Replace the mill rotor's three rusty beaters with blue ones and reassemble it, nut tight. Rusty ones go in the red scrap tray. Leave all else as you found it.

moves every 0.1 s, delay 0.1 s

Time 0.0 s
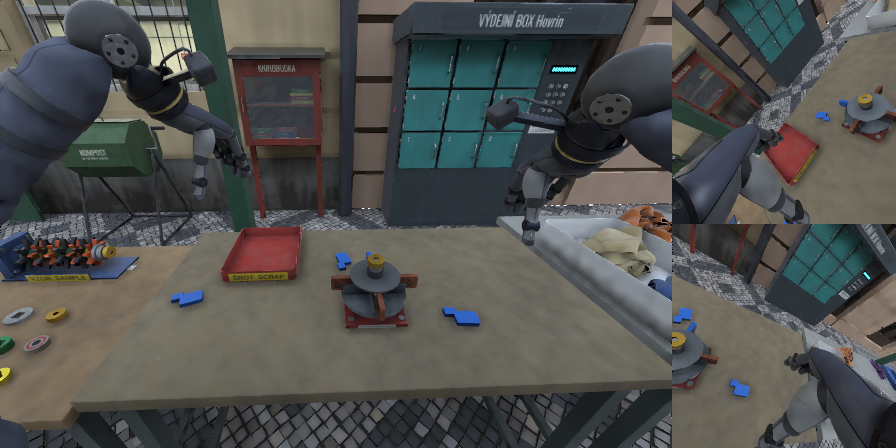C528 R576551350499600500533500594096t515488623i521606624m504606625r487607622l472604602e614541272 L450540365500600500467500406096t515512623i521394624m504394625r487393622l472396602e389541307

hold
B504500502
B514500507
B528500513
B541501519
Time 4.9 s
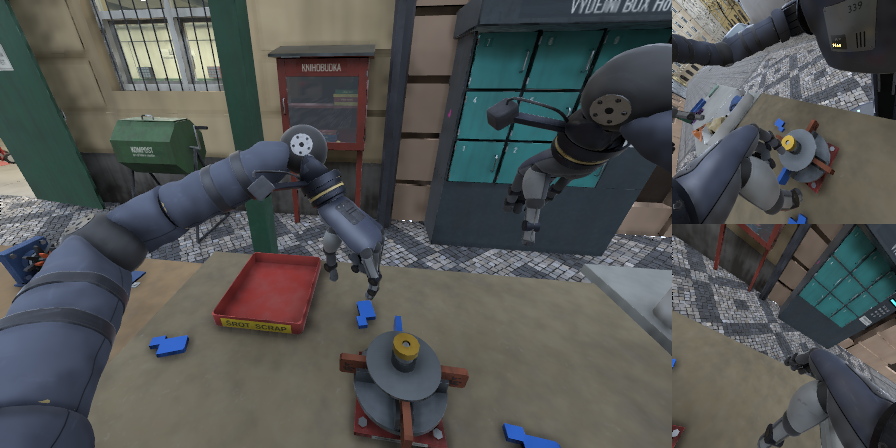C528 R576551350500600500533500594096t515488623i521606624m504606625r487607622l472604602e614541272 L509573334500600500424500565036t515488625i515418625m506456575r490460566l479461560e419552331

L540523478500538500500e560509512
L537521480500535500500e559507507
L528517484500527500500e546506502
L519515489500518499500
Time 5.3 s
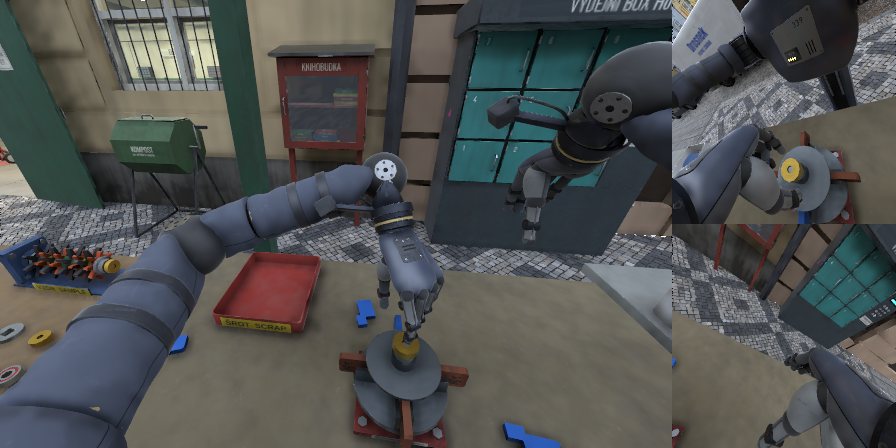C528 R576551350499600500533500594096t515488623i521606624m504606625r487607622l472604602e614542272 L525583325499600500470500595036t515488625i515418625m506456575r490460566l479461560e445557337

L509509495501509499500
hold
L499500500500500500500
hold
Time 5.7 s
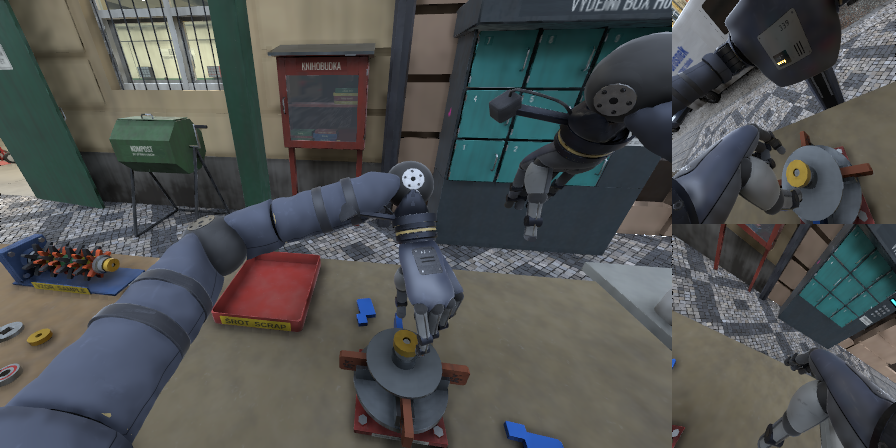C528 R576549350499600500533500594096t515488623i521606624m504606625r487607622l472604602e613540272 L529584323500600500482500598036t515488625i515418625m506456575r490460566l479461560e454556337

L500501500
L500506500500500500500
L500513500t500498500i500503500e498503501
L499517500t500490500i500511500
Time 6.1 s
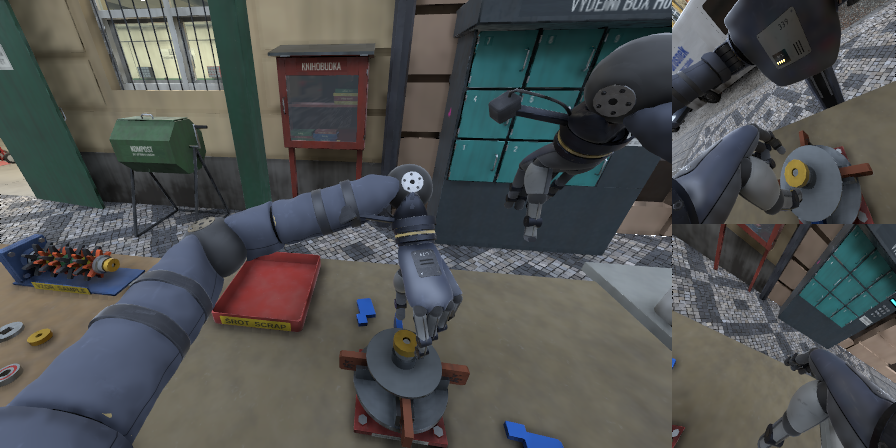C528 R576549350499600500533500594096t515488623i521606624m504606625r487607622l472604602e613540272 L529587323500600500482500598036t515488625i515418625m506456575r490460566l479461560e454557337

L499517499t500489500i500512500
L500512500t500489500i500512500
Lt500502500i500511500
Lt501490498i501511498m500500499l500499499
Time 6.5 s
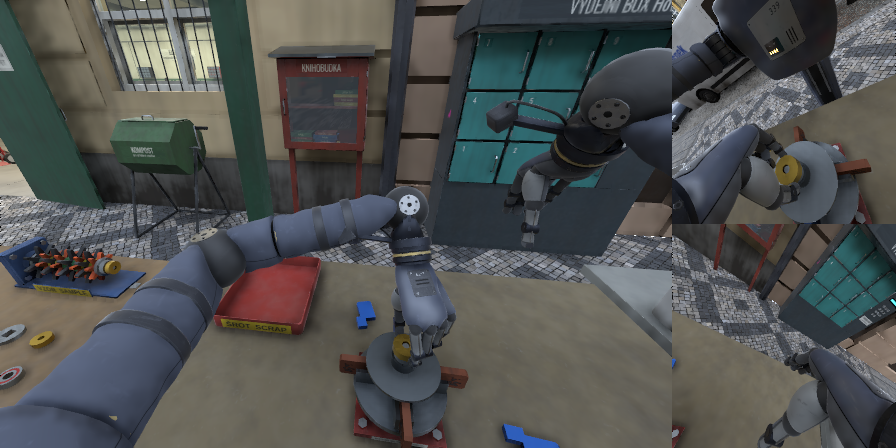C528 R576552350499600500533500594096t515488623i521606624m504606625r487607622l472604602e614542272 L529595323500600500482500598023t515480625i515428626m506456575r490460566l479461560e453562337

Lt502474492i504526491m500500497r500500497l500500498
Lt504458484i506537483l501500497
Li506537483m500500497r500500497l501500497
Lt504458483i506540481m500500497r500500497
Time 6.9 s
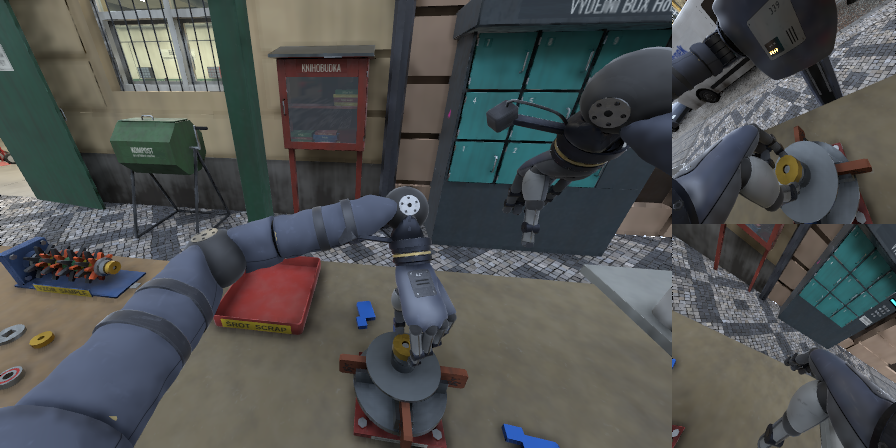C528 R576552350499600500533500594096t515488623i521606624m504606625r487607622l472604602e614542272 L529595323500600500482500598021t515479624i516430625m506456572r490460563l479461557e453562337

Lm500500497r500500497l500500497
L500499500500499500500m500500497r500500497
L500499500500489500500
L500500500500476500500m500500497r500499497l500499498
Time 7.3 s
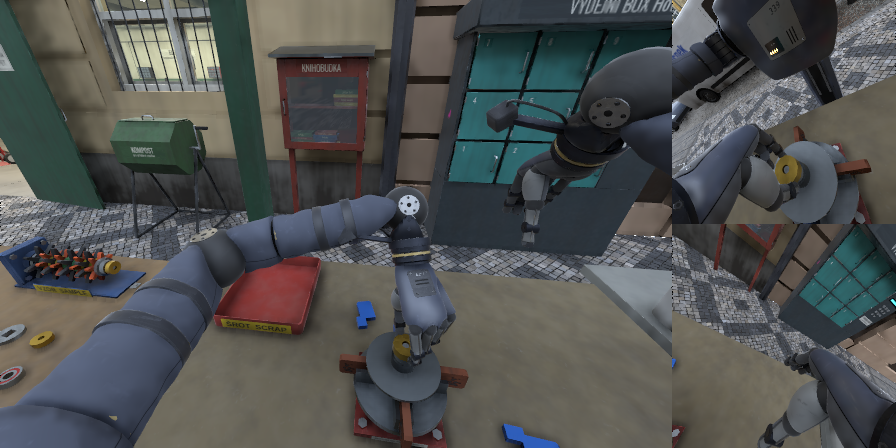C528 R576552350499600500533500594096t515488623i521606624m504606625r487607622l472604602e614541272 L529594323500600500480500598020t515479624i515430625m506456568r490461560l479461554e453562337

L500500500500465500500e468497500
L500499500500458500500m500500497l500499498
L500499500500455500500
L500499500500455499500m500499497r500499499l500499499
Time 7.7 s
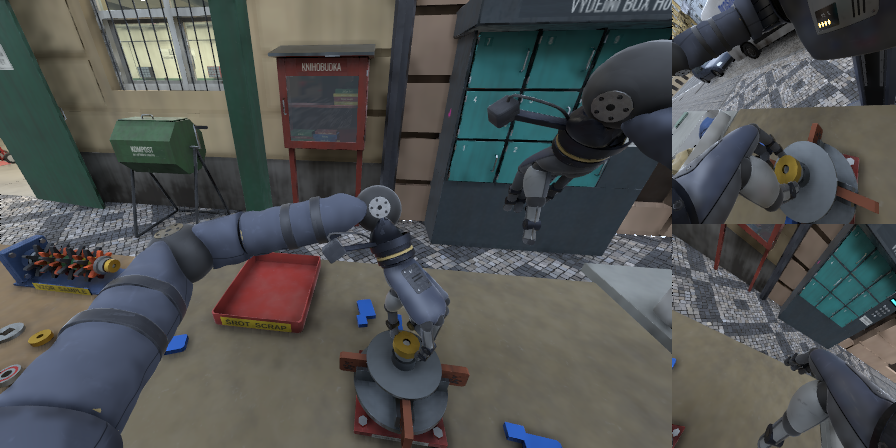C528 R576550350499600500533500594096t515488623i521606624m504606625r487607622l472604602e614541272 L529593323499600500432499573020t515478624i515430625m506456565r490460558l478460552e440560337

L500500500500455499500e468484493
L500500499500455500500
L500499499500456500500r499499499l500499499
L500499499500457500500
